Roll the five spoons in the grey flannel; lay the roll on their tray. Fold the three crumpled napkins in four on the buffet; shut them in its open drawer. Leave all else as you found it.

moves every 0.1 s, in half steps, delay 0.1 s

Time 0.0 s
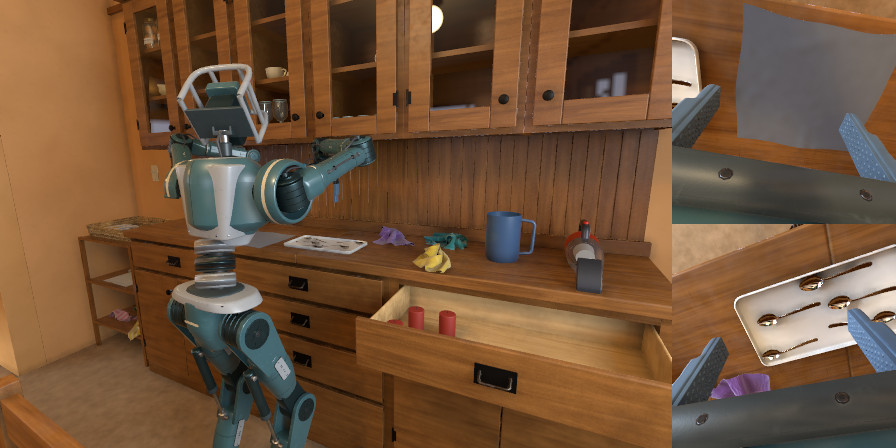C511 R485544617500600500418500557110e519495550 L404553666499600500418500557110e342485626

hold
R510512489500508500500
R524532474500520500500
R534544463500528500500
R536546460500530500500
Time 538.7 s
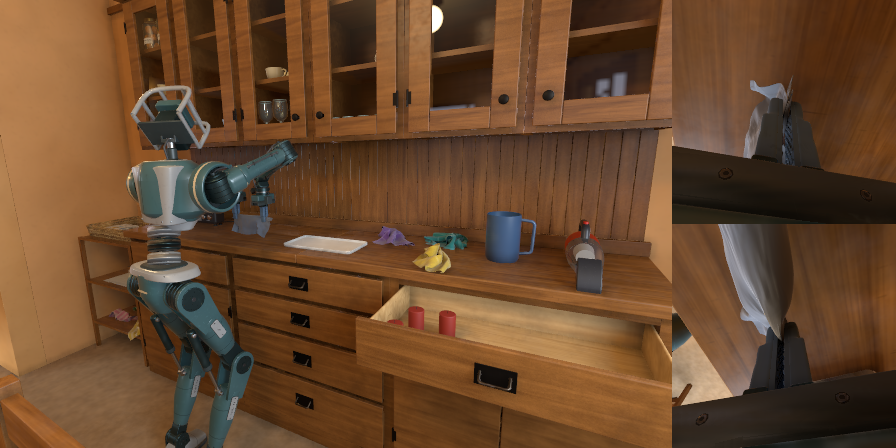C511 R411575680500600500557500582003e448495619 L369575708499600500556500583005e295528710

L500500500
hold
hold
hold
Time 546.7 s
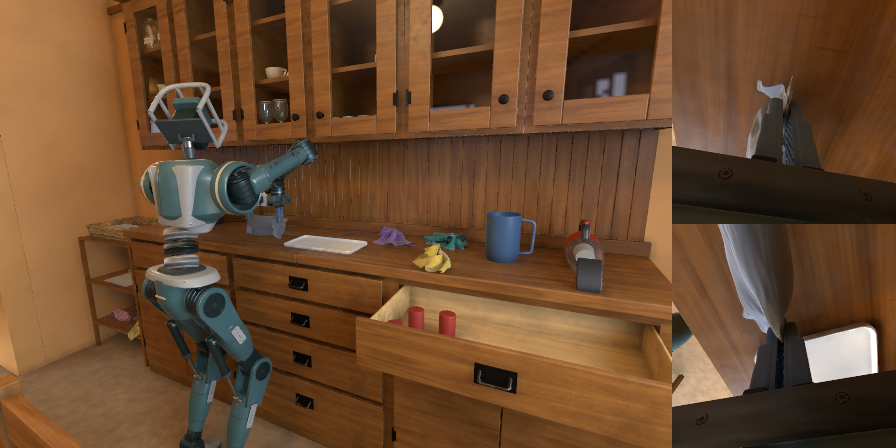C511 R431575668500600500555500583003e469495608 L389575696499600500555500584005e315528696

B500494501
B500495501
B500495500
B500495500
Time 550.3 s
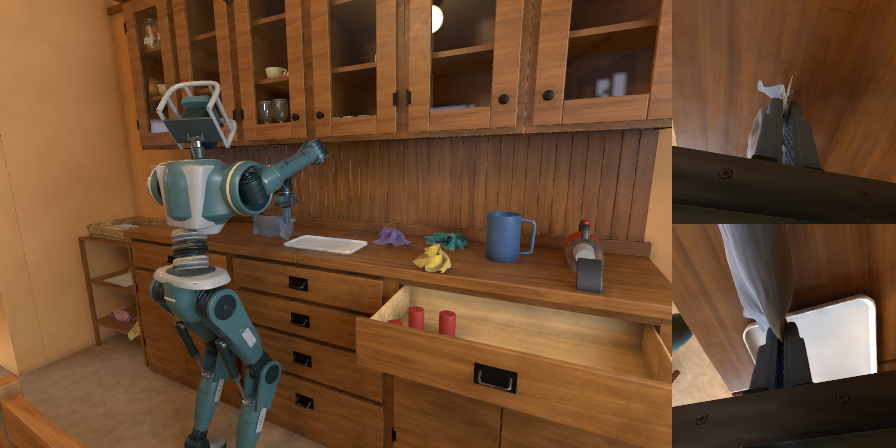C511 R441575663500600500554500584003e479495603 L398575690499600500554500584005e324528690

B501496501
B500496501
B500496500
B500496500
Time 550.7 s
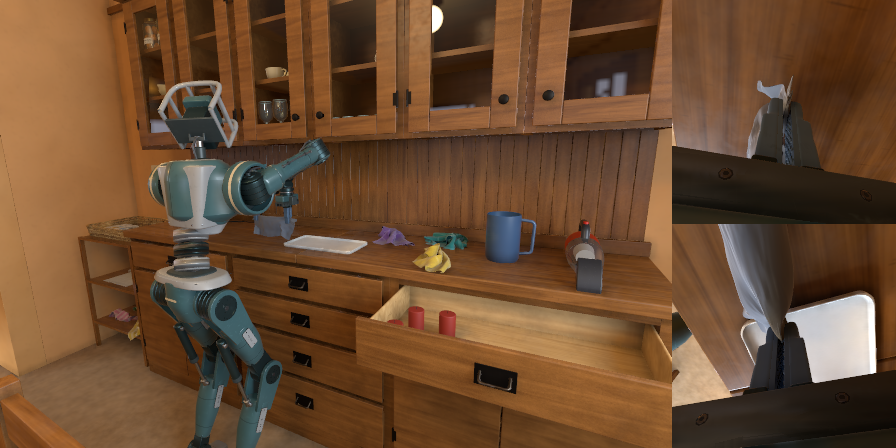C511 R442575662500600500554500584003e480495603 L399575689499600500554500584005e325528689

B500495501
B500495501
B500495500
B501495500
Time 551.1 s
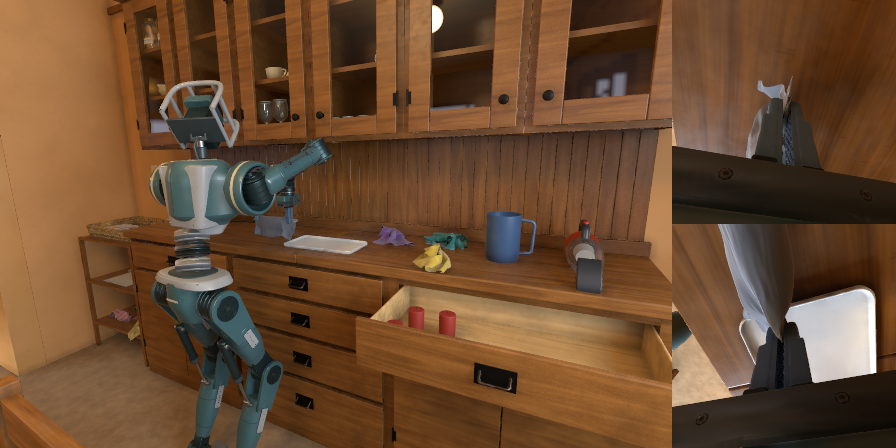C511 R443575661500600500554500584003e482495602 L401575688499600500554500584005e326528688

B501494501
B500494501
B500495501
B500495500
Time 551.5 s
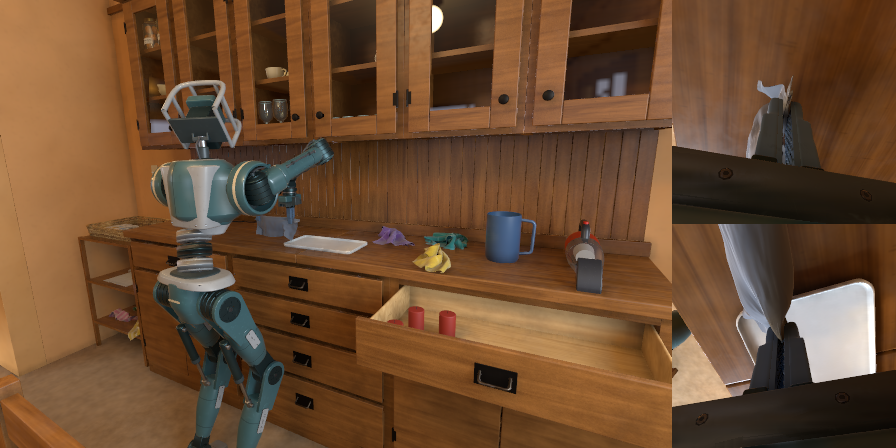C511 R445575660500600500554500584003e484495601 L403575687499600500553500584005e328528687

B500495500
B500494501
B501494501
B501495500
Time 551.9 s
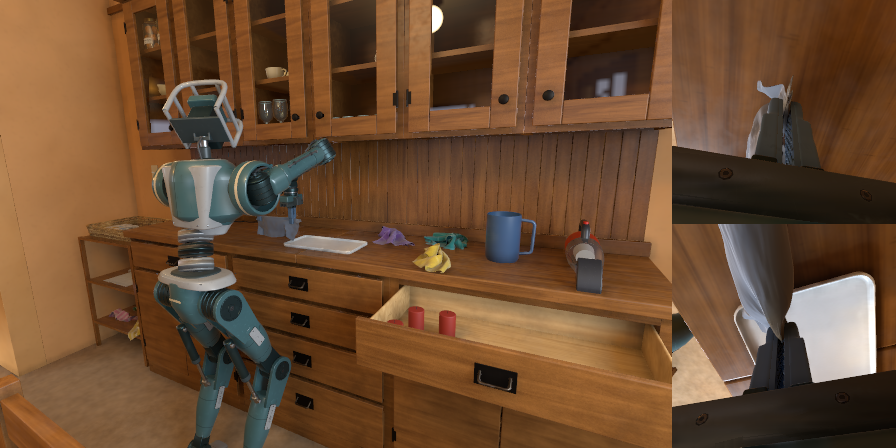C511 R447575659500600500554500584003e486495600 L404575686499600500553500585005e330528685

B500495500
B500495501
B500495501
B500495500
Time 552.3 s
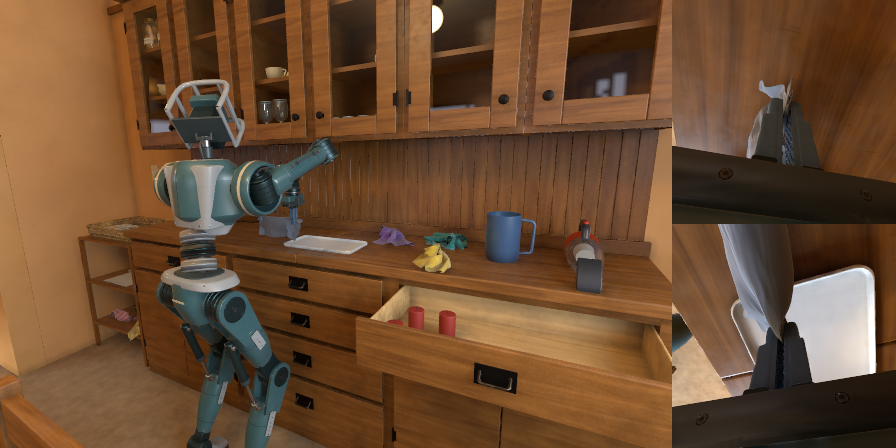C511 R449575658500600500554500584003e488495599 L406575685499600500553500585005e332528684

B500495500
B501496501
B501496501
B500496500
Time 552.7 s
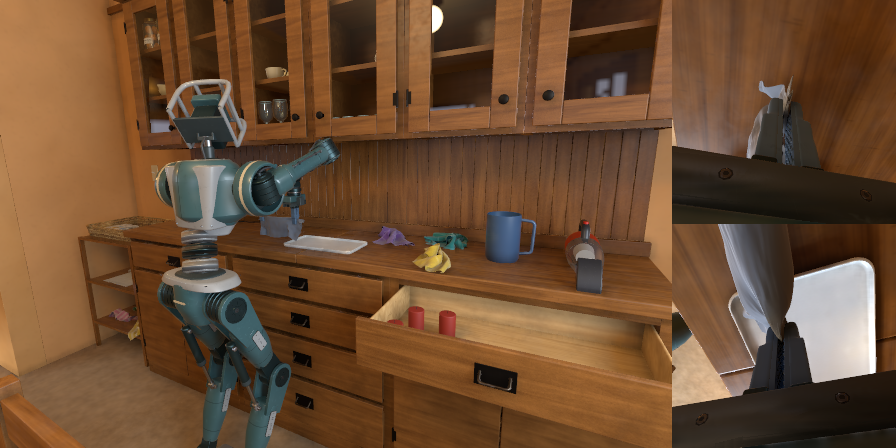C511 R451575657500600500554500584003e489495598 L408575684499600500553500585005e334528683

B500496500
B500497500
B500497501
B500497501
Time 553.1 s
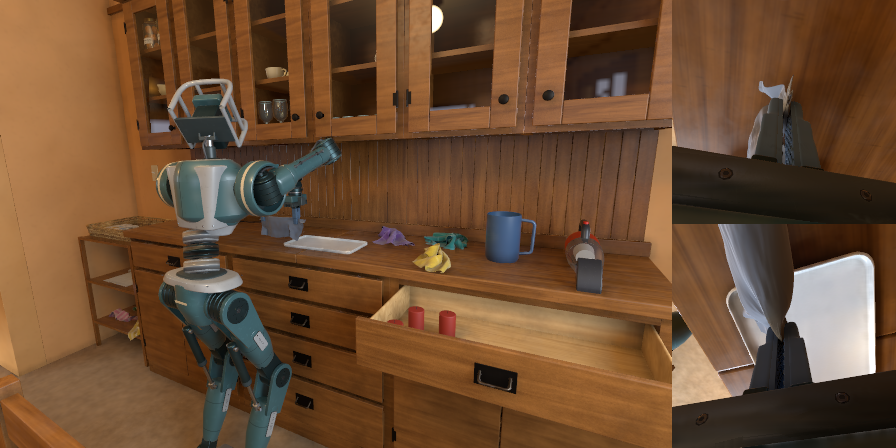C511 R452575657500600500554500584003e491495597 L409575683499600500553500585005e335528682

B500497500
hold
B500498500
hold
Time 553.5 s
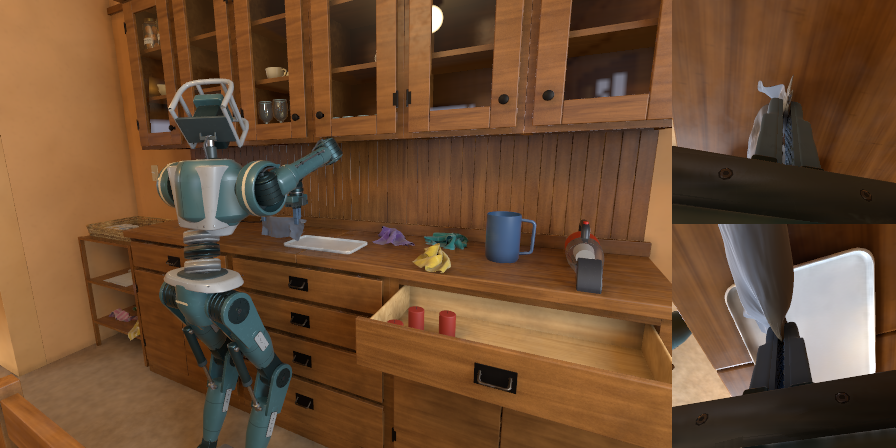C511 R453575656500600500554500584003e492495597 L410575683499600500553500585005e336528682

hold
B500499500
hold
hold
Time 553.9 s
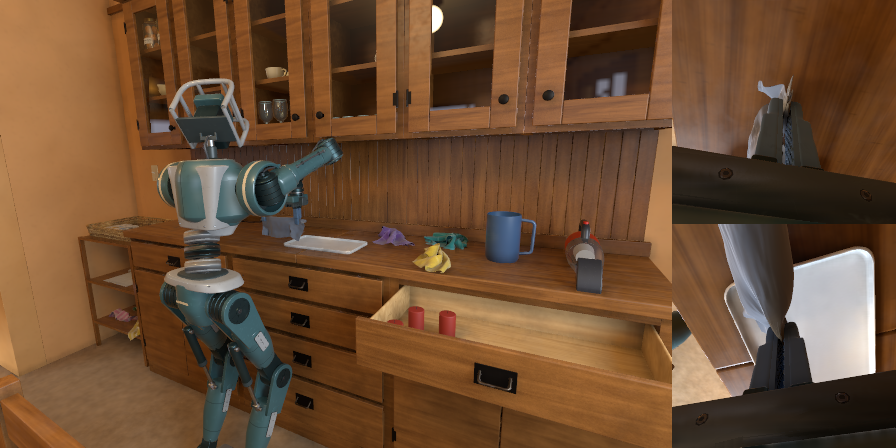C511 R453575656500600500553500584003e492495597 L410575682499600500553500585005e336528682

B501499500
B501497501
B500495501
B500494501
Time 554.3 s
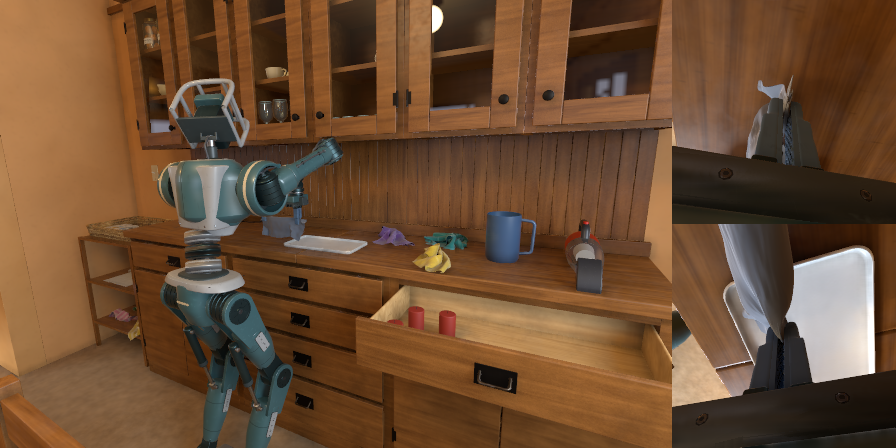C511 R454575656500600500553500585003e493495597 L411575682499600500553500585005e337528681

B500493500
B501492501
L500500500 B500505499
B501513497
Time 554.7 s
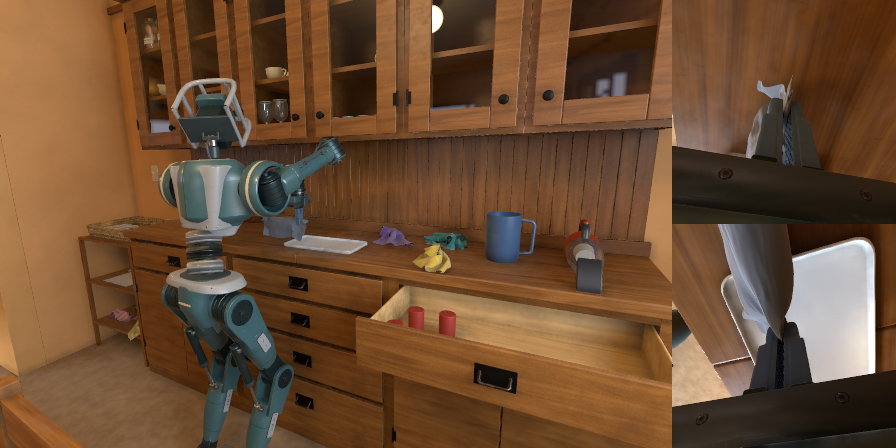C511 R455575655500600500553500585003e494495595 L412575681499600500552500585005e338528679

B501513498
hold
hold
hold
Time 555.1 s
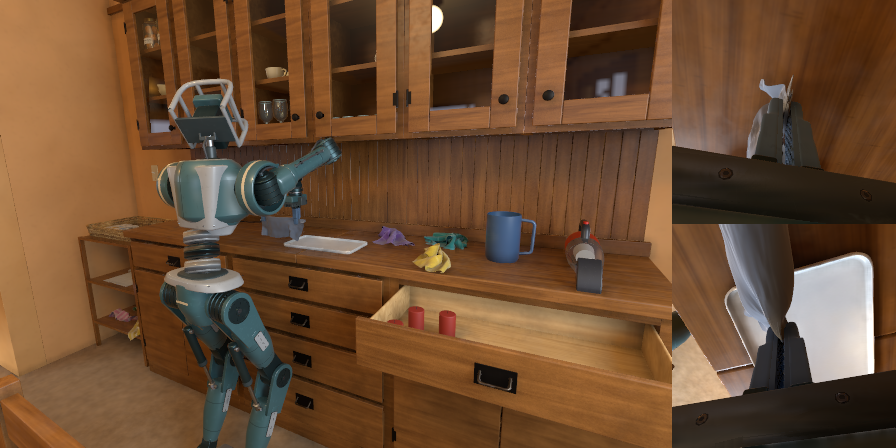C511 R452575657500600500553500585003e491495597 L410575684500600500553500585005e336528682

hold
hold
R500500500
hold
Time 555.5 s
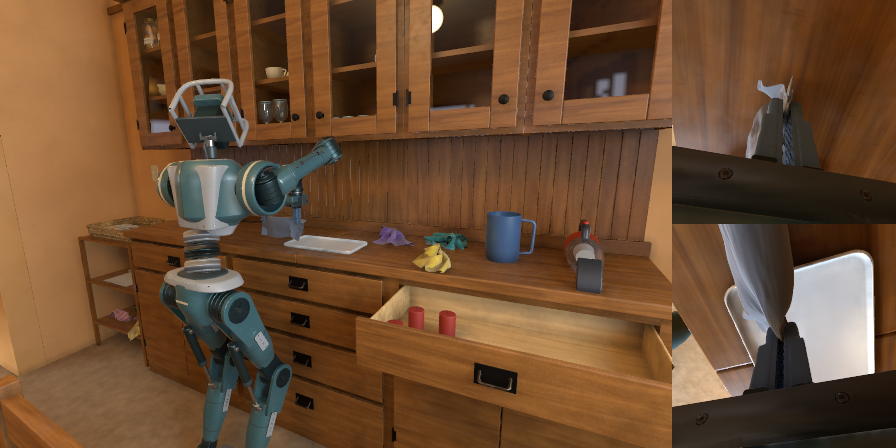C511 R453575657500600500553500585003e492495597 L410575683499600500553500585005e336528682

hold
hold
hold
hold
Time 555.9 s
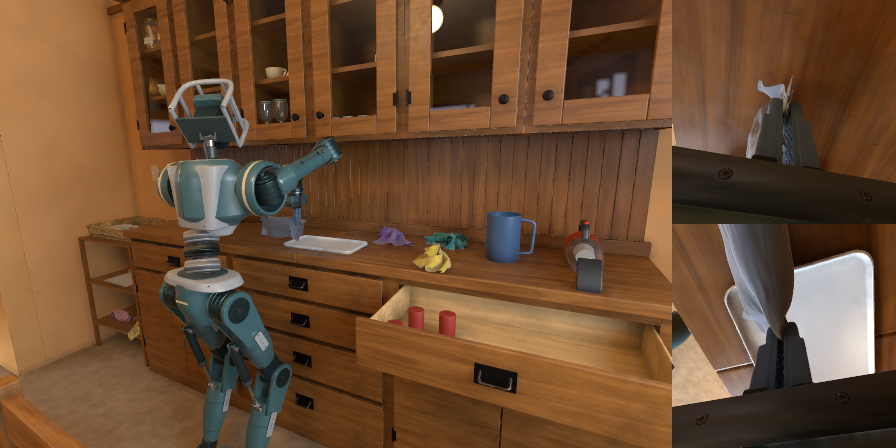C511 R453575657500600500553500585003e491495597 L410575683499600500553500585005e336528682

hold
L500500500
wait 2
R507500499 L505500498
R514500498 L513500497
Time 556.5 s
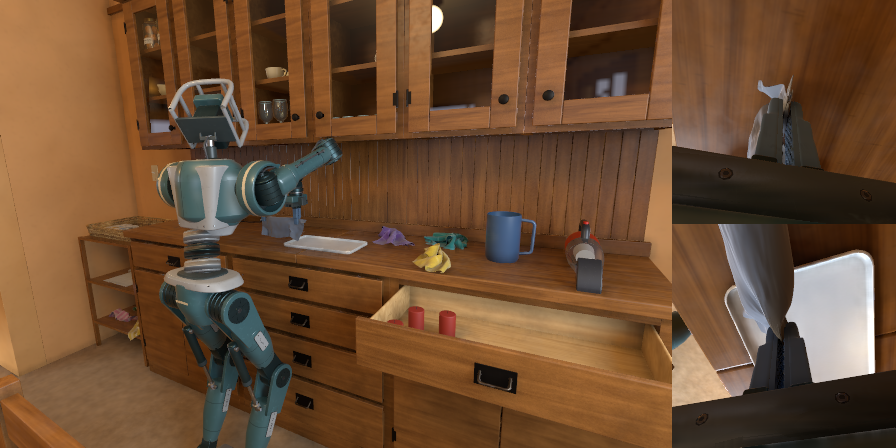C511 R453575657500600500553500585003e491495597 L410575683499600500553500585005e336528682

R525500495 L524498496
R533498492 L535498493
R545498491 L546498489
R556498490500498500500 L553498488
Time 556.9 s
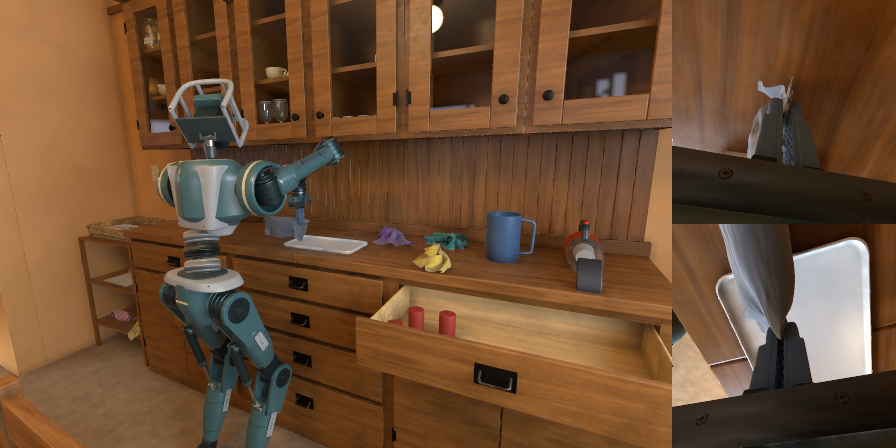C511 R457575656500600500553500585003e494495595 L415575682499600500553500585005e341528683

R564498488 L563498487
R572498487 L570498486501498498500
R574498486500498500500 L572498485
R574498486 L572498485
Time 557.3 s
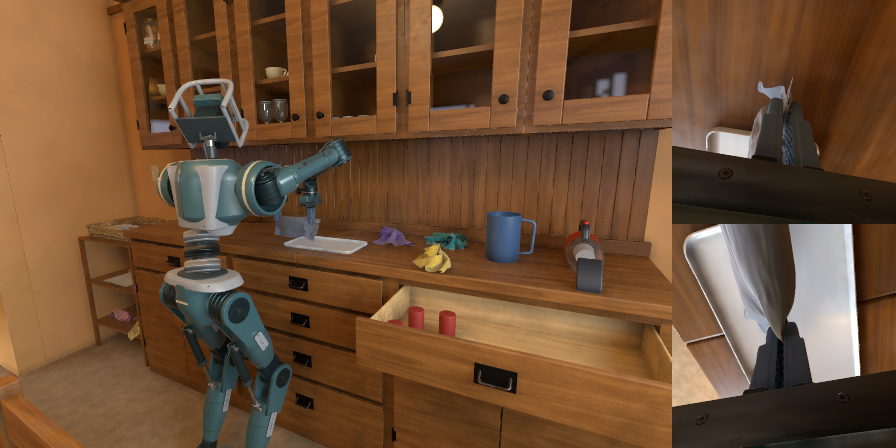C511 R471574653500600500553500585003e501496588 L428574679499600500552500585005e354528682

R574498486e523504467 L572500485498500499500
R572500485e521502468 L572502485
R572502485e521506468 L572504485
R573506483e520512470 L572506482
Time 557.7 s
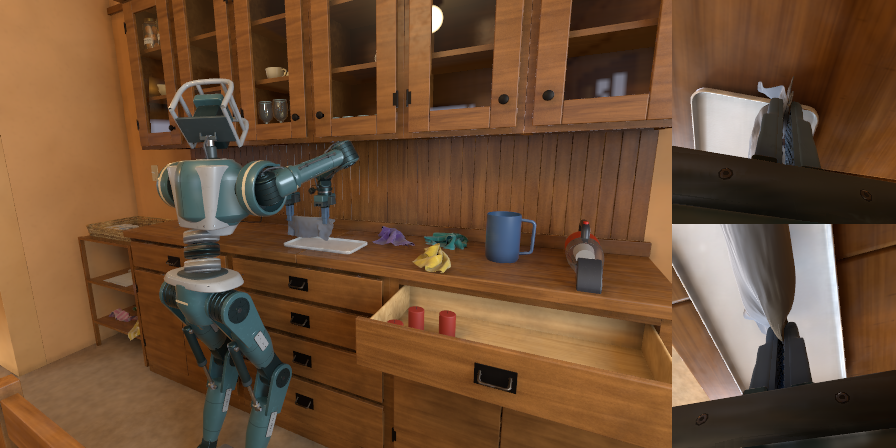C511 R487574650500600500552500585003e506498580 L444574676500600499552501585005e369528679

R572508482e519514471 L572506482
R566506484e515510474 L566506484
R558504487 L558504487
R548506488 L548506488
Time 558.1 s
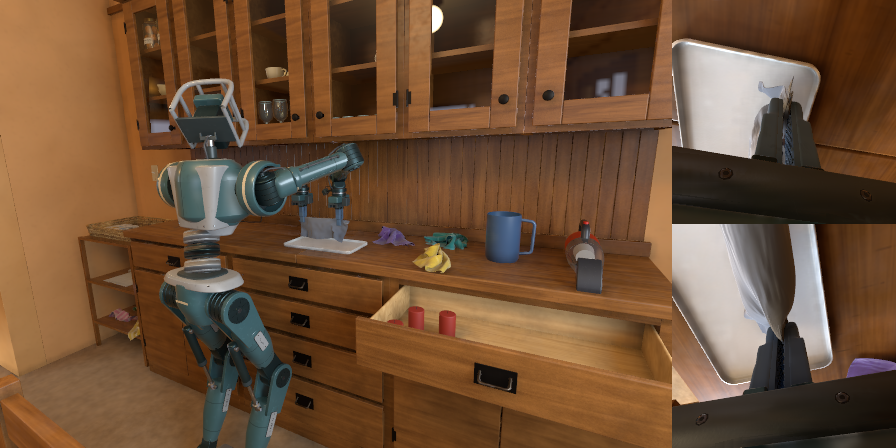C511 R502576646500600500552500585003e510500574 L459576672499600499552501585005e384527672

R535508493 L535508493
R523512494 L522512496
R511518496 L511518496
R505522498 L504524497
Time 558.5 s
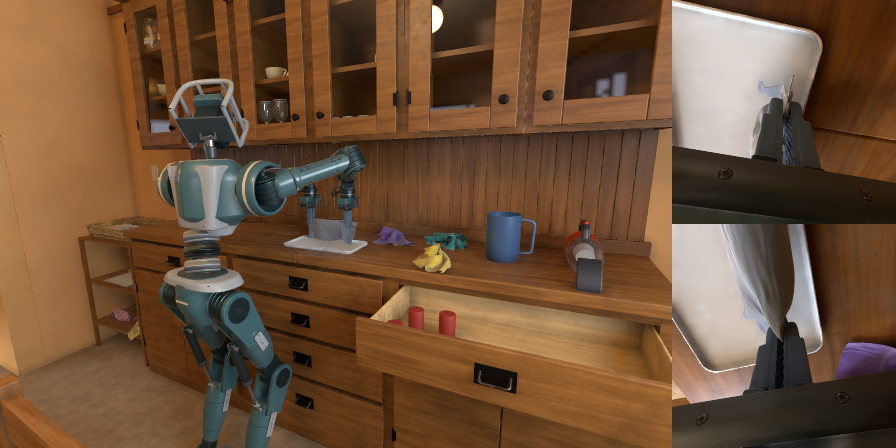C511 R511578644500600500552500585003e512502572 L467578670500600500552500585005e392527667

R503520499 L502520501
R500514500 L500514500500498500500
R500506500
hold
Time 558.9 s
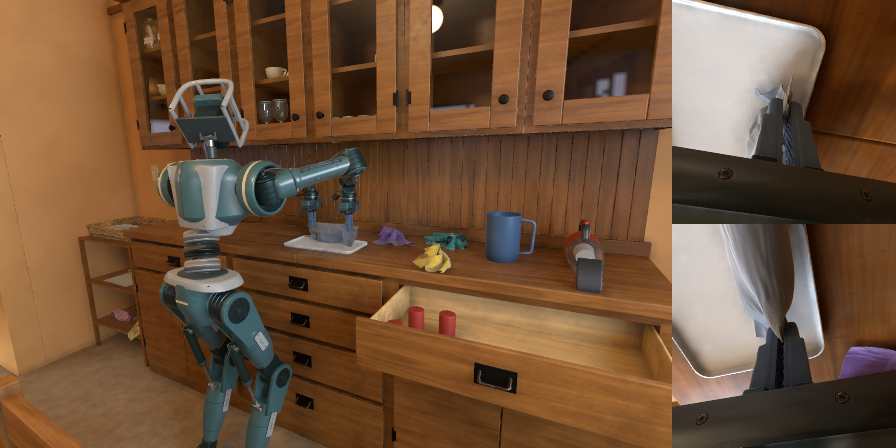C511 R511582644500600500552500585003e512504572 L468582670500600500552500586005e393529666

hold
hold
L500500500
hold
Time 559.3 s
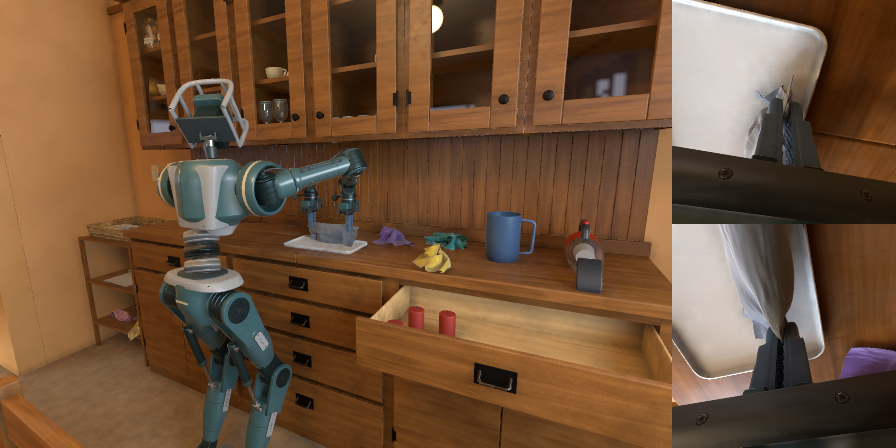C511 R511582644500600500552500586003e512504572 L468582670500600500552500586005e393530666

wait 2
R497502496 L499502497
R495506493 L496506494
R494510490502500501500 L494510490
R491514487 L491514487e487504507
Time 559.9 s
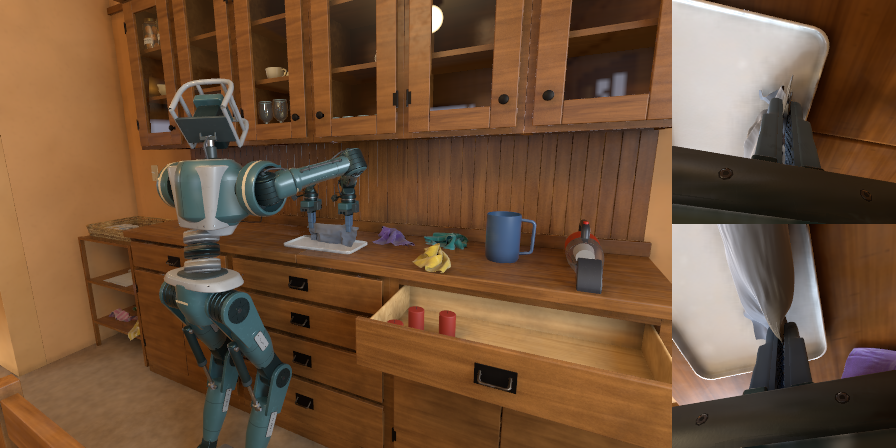C511 R511583643500600500552500585003e512504572 L468583669500600500552500586005e393530666

R492514485 L489516486e489502508
R490514484 L489514486
R490514484 L489514486500500500500
R492514485 L490514484
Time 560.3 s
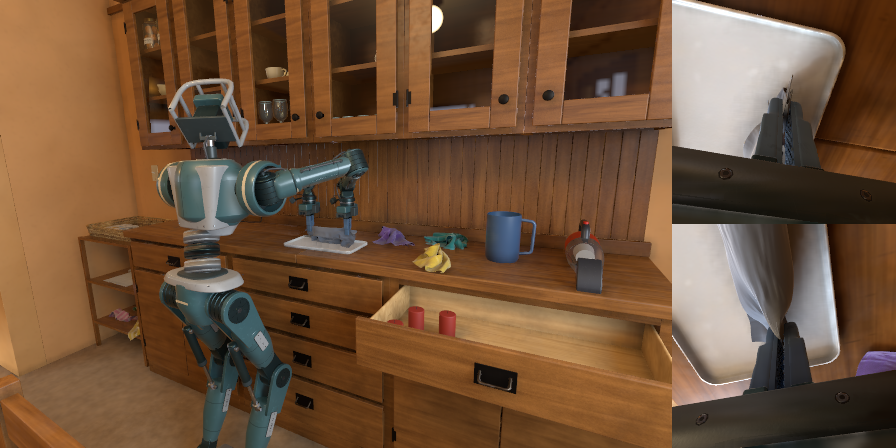C511 R509586640500600500552500586003e514505569 L466586666500600500552500586005e390531668

R492514485 L490514484
R490512484 L492512485
R488512483 L491512487
R490512484 L490512484
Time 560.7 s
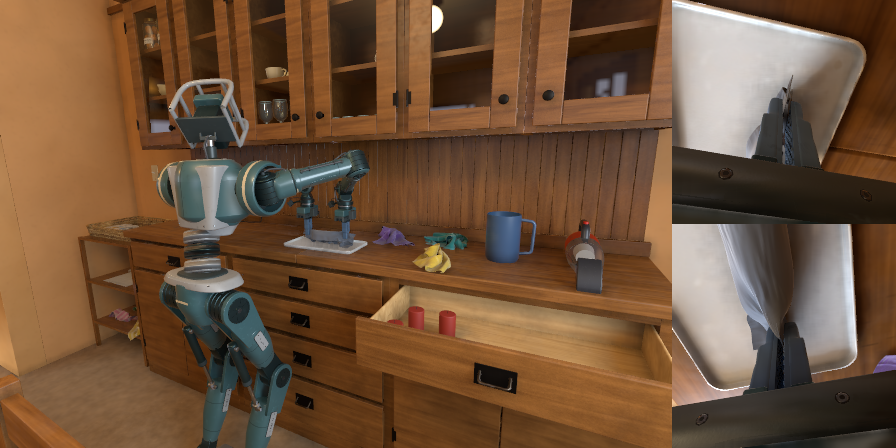C511 R507589637500600500552500585003e514506567 L464589663500600500552500586005e389533669

R490512484e506512487 L488512483
R490510484e508516484 L490512484
R492510485 L492510485
R492510485 L491510487
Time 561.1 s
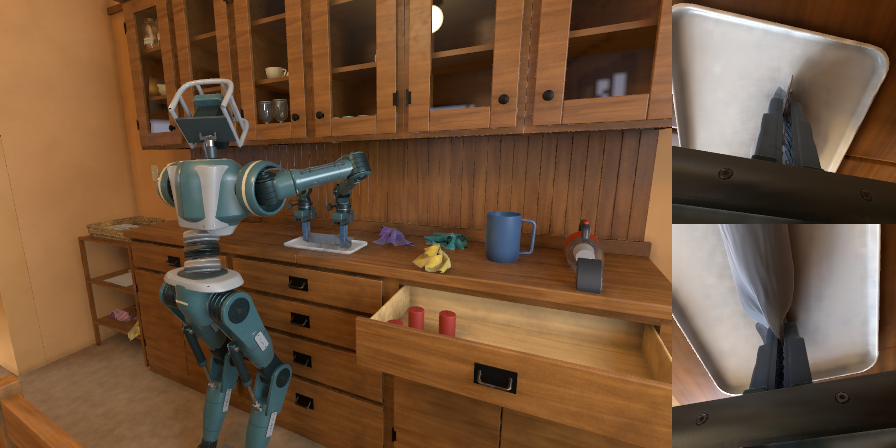C511 R504591633500600500552500586003e516508564 L461592659500600500552500586005e387535669

R492510485 L491510487
R493508487 L491508487
R495508488 L494506490
R496506491 L495506493
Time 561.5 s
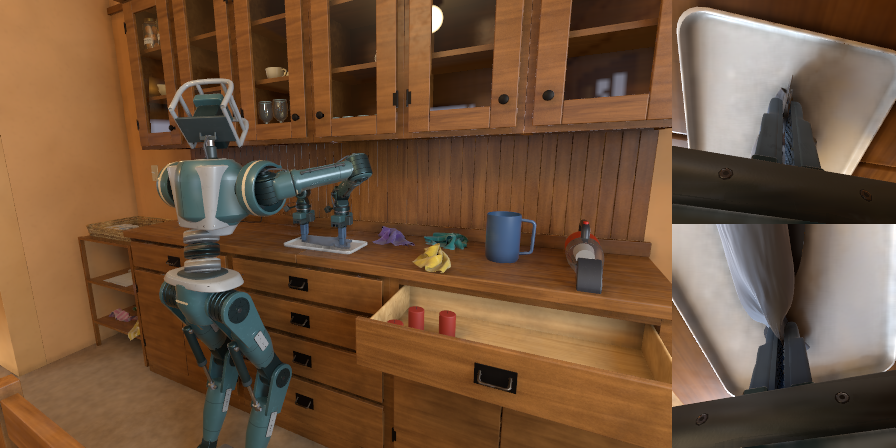C511 R503593630500600501552500585003e516509562 L460594656500600500552500586005e386537670

R498504495
hold
L500500500
hold
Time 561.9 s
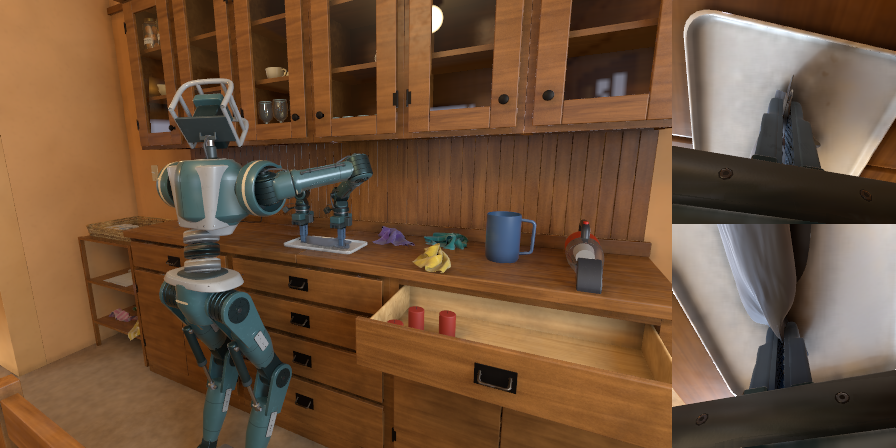C511 R502594629500600501552500585003e517509561 L459594655500600500552500586005e385537670

hold
R502502501 L502500501
R503502504500498500510 L504502502500500500510
R503502504500498500509 L503502504500500500507
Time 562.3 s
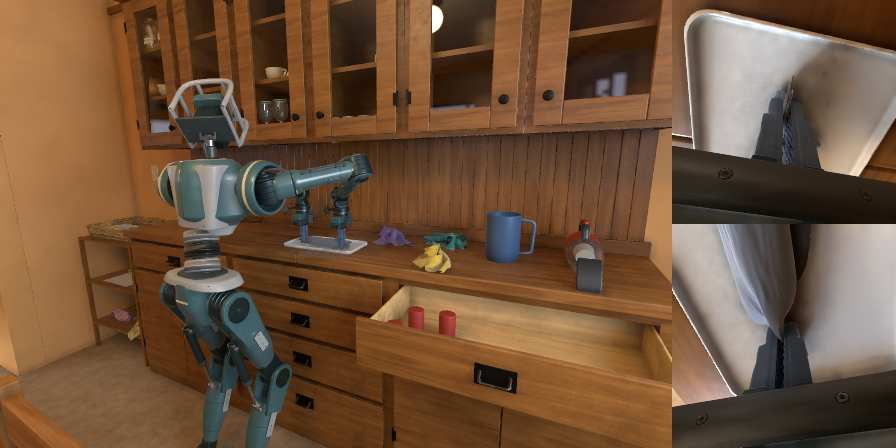C511 R502594629500600501552500585003e517509561 L459594655500600500552500586005e385537670

R501500503500500500510 L503500504500500500505
L502498501
hold
R499500502500500500497
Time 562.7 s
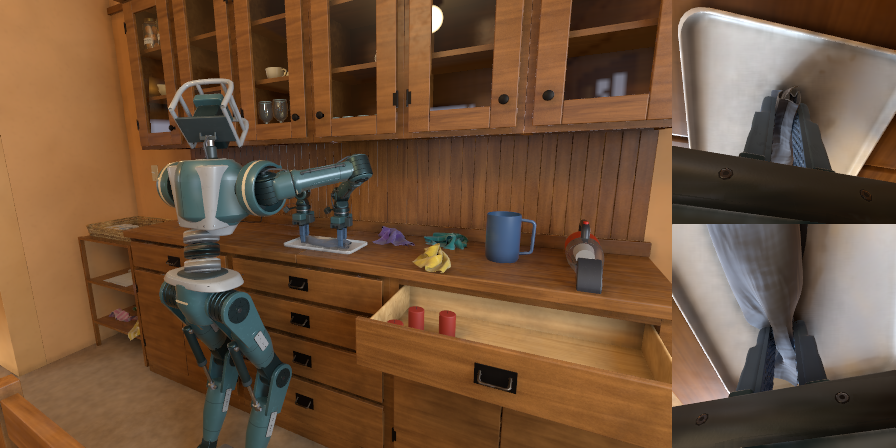C511 R502594629500600500551500586018e517509562 L460594656500600500552500586018e386537670

hold
hold
R500500500500500500508 L500500500500500500506
hold
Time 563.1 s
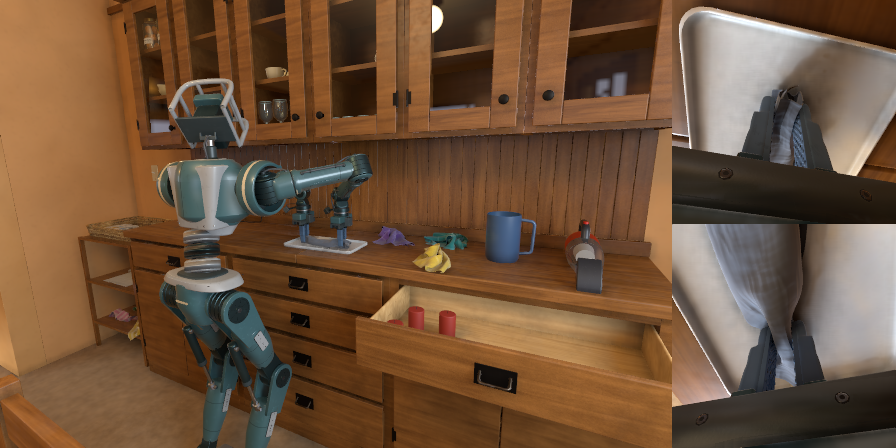C511 R502594630500600500551500586015e517509562 L460594656500600500552500586018e386537670

hold
hold
hold
hold
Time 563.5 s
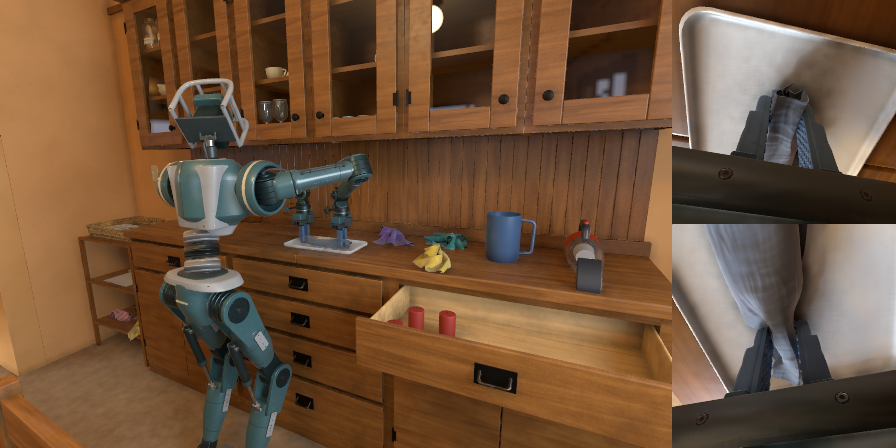C511 R502594630500600500551500586023e517509562 L460594656500600500552500586024e386537670

R500500500500500500506 L500500500500500500506
hold
R500498500500500500504 L500498500500500500509
R500496500 L500496500
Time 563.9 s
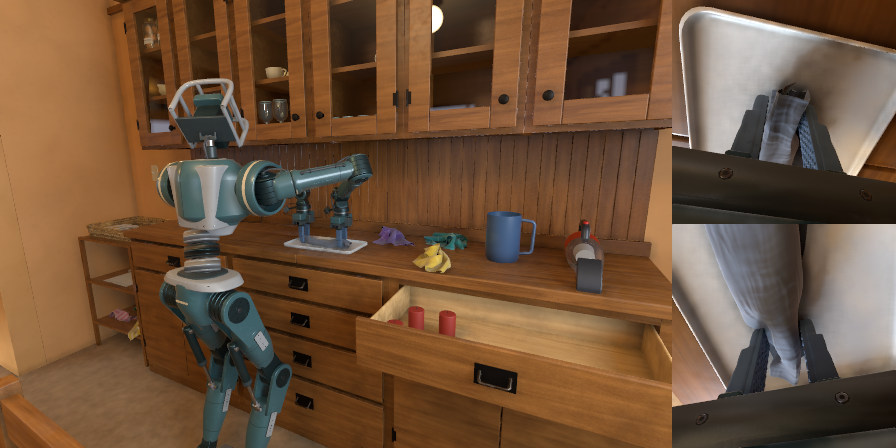C511 R502594630500600500551500586029e517509562 L460594656500600500552500586030e386537670

R503494499 L497494501
R503492499 L497492501
R500486500 L497488501
R500480500 L496480503
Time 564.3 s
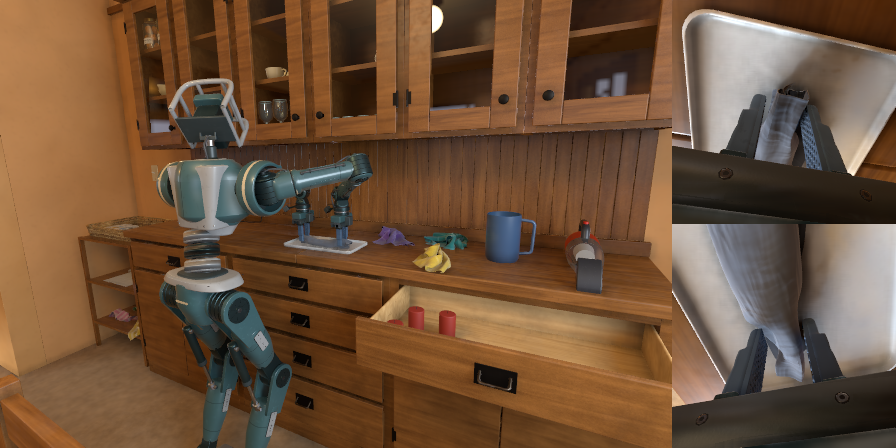C511 R503593630500600500551500586033e517509561 L459593656500600500552500586034e385537670

R500472500500500500503 L496472503500500500503
R501460498 L494460504
R502452496 L491452504
R504448497 L490448506
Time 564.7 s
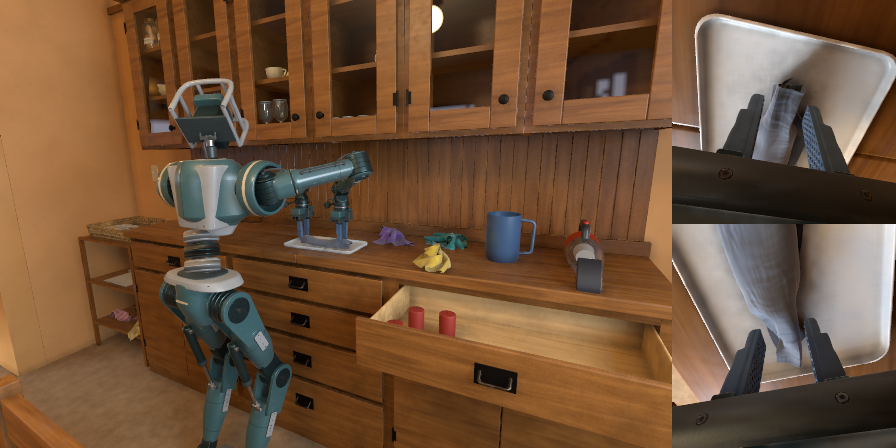C511 R503587630500600500551500586036e517507560 L458587656500600500552500586037e385534671

R504448497 L489448508
R503456499 L490454506
R503466499 L493466505
R503476499e496484496 L496476504e495480502
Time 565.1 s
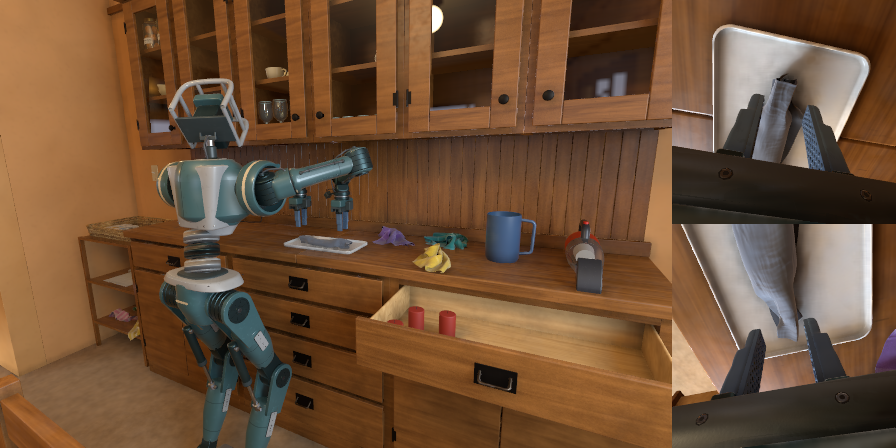C511 R503576629500600500551500586036e516503557 L456576658500600500552500586037e383529673

R503484499 L496486504
R500492500 L497492501
hold
hold
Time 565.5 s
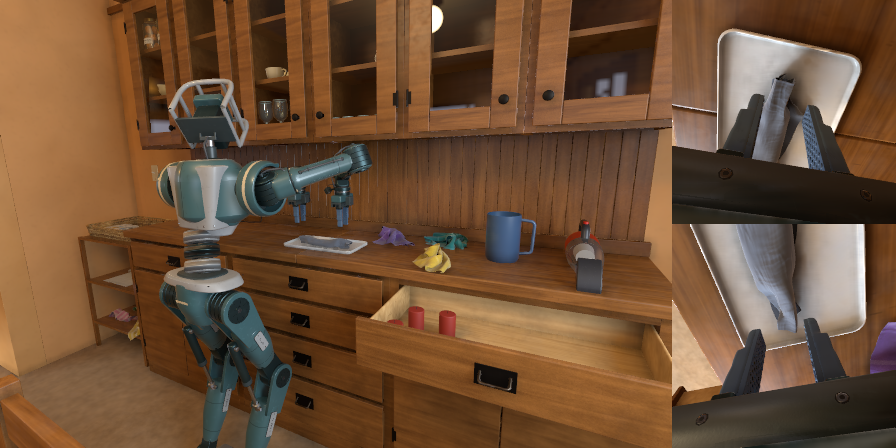C511 R504572629500600500551500586036e516501556 L455572658500600500552500586037e382526673

hold
R504500502500500500519 L495500502500500500519
R508498506 L487498503500498500500
R513494513 L479496505500494500500
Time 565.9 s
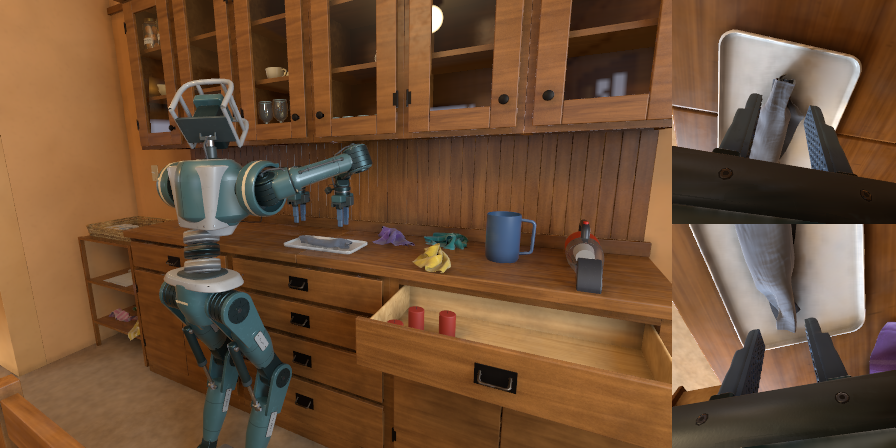C511 R504572629500600500551500586042e516501556 L455572659500600500552500586045e382526674

R518492518500502500500 L471494508500492500500
R524492523 L462492510500492500500
R531490527500502500500 L453490512500488500500
R538488535500504500500 L444488514500486500500
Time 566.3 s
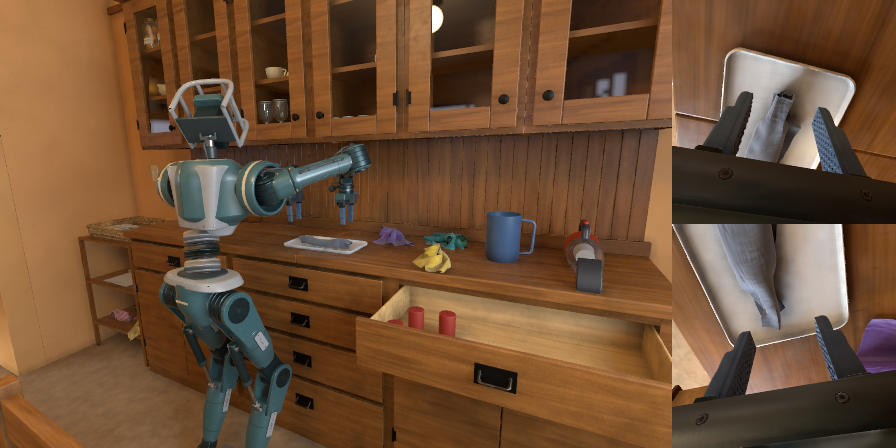C511 R509571633499600500552500585055e515501559 L448571660500600500546499589056e376526676

R545486540501504498500 L436486515499484502500
R546486541 L434486516499484502500
R545484540500504500500 L434486516500484500500
R540486536 L439486514500486500500
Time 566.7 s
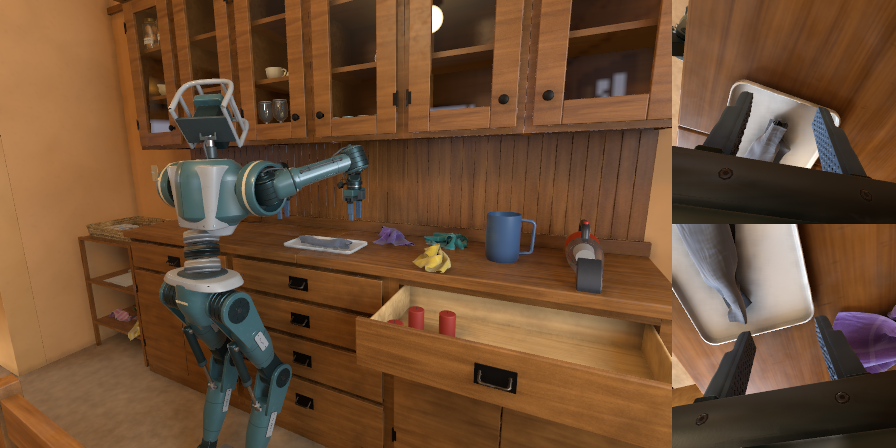C511 R519568642500600500554500584055e514502566 L434568664500600500535500593056e364526680

R536490531 L449488512499488502500
R529490526501502498500 L459490511499490502500
R521492520 L469492509500492500500e467492503
R516494513 L477494506500494500500e477492502
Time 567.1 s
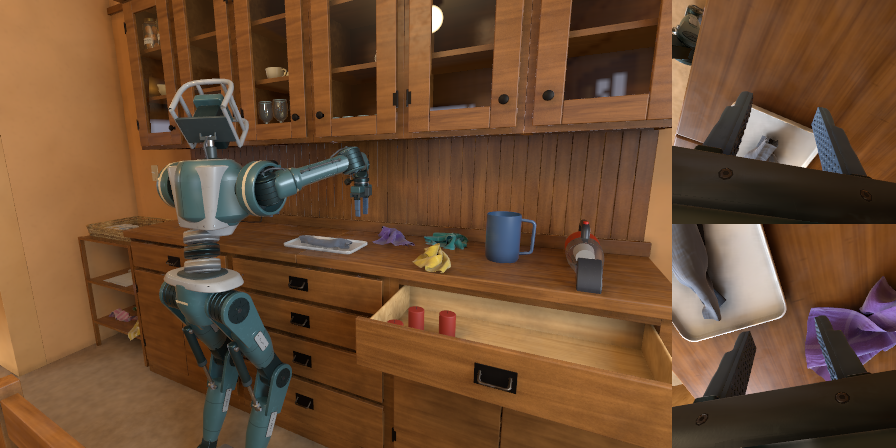C511 R526565648500600500556500583055e511503574 L423565666500600500527500596056e353526682

R512498508 L485498504e484496501
L493500501
R502500501
hold
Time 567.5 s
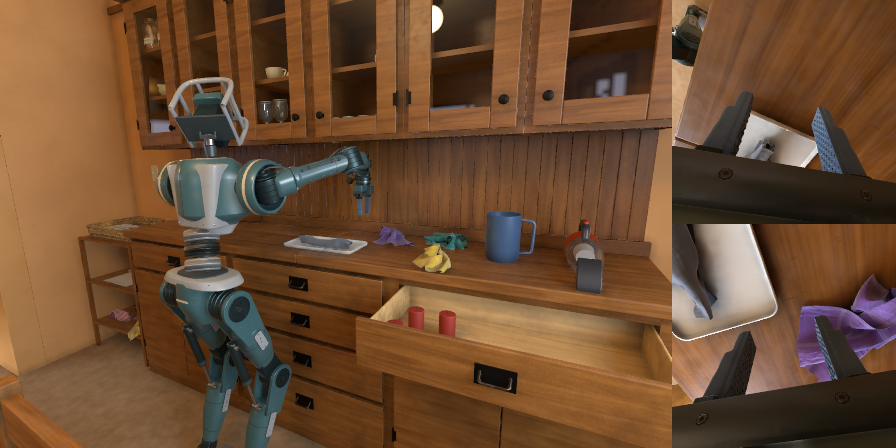C511 R528565650500600500556500583055e510503577 L421565667500600500525500597056e349525683

hold
R504504502500502500500
R507512504
R513522506500504500500
R518528509500504500500
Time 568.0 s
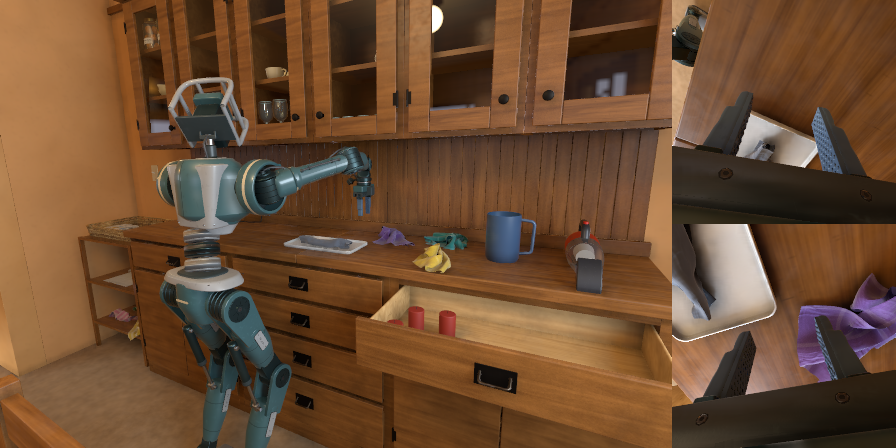C511 R528566650500600500557500582055e510503577 L421565667500600500525500597056e349525683

R523538512500506500500
R529546513500508500500
R535554515500508500500
R538558517500508500500
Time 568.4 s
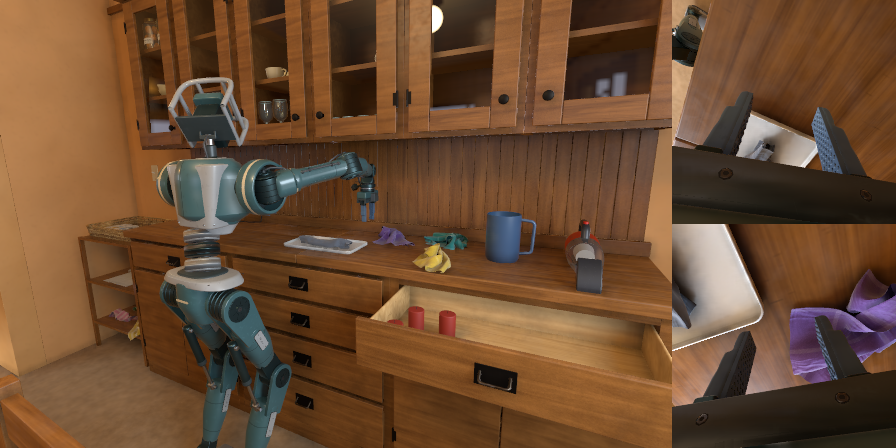C511 R533574652500600500561500580055e509509582 L421565667500600500525500597056e349525683

R536554518500508500500
R530548515500508500500
R521538511500506500500
R515530505
